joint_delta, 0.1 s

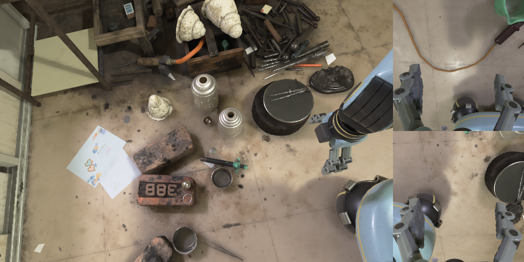R joints -17 55 135 38 -79 36, 277 -358 334, -1 0 -100, 0 -100 0, 104. L joints 43 0 97 0 -115 0, 559 242 362, -2 0 -100, 0 -100 0, 104. Torso joints 19. Camera 548 -239 931, 4 -35 -94, -98 18 -11

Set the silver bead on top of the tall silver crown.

R494526512498521525500 L499499511498496499500 T488
